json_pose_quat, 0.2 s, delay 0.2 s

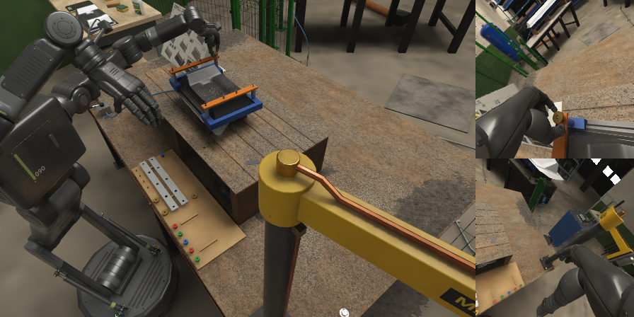R 431 71 639, 0 0 -100, 100 0 0, 96, tips 15 -12 123, 21 106 124, 4 106 125, -13 107 122, -28 104 102. L 290 834 398, 0 0 -100, -13 -99 0, 16, tips 17 -26 124, 15 -69 125, 7 -45 74, -10 -41 66, -21 -40 60. Base. Camera 885 -399 1090, -27 63 -73, 94 33 -5
{"right": {"position": [0.431, 0.071, 0.639], "rotation": [0.000, -0.707, -0.707, 0.003], "gripper": 0.096, "thumb": [0.015, -0.012, 0.123], "index": [0.021, 0.106, 0.124], "middle": [0.004, 0.106, 0.125], "ring": [-0.013, 0.107, 0.122], "little": [-0.028, 0.104, 0.102]}, "left": {"position": [0.290, 0.834, 0.398], "rotation": [0.001, -0.998, 0.065, 0.002], "gripper": 0.016, "thumb": [0.017, -0.026, 0.124], "index": [0.015, -0.069, 0.125], "middle": [0.007, -0.045, 0.074], "ring": [-0.010, -0.041, 0.066], "little": [-0.021, -0.040, 0.060]}, "base": [0.000, 0.000, 0.000]}

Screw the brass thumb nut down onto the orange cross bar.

{"left": {"gripper": 0.000, "thumb": [0.014, -0.034, 0.123], "index": [0.017, -0.059, 0.123]}}
